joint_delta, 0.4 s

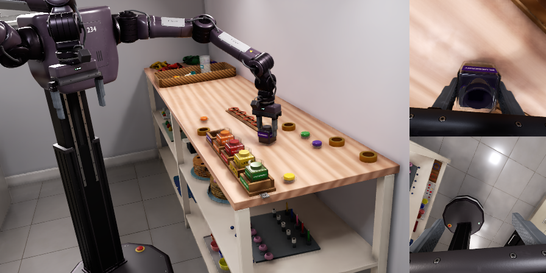R joints -40 140 52 108 -77 33 149, 464 -216 360, 0 0 -100, 0 -100 0, 110. L joints 81 55 -115 53 -59 15 4, 505 525 46, 0 -1 -100, -100 -3 0, 59. Torso joints 863. Base. Camera 1420 -678 639, -68 64 -36, 71 70 -10

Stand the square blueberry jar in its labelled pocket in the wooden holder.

R502498501503499500501500 L601583470651454453494490 B500500500
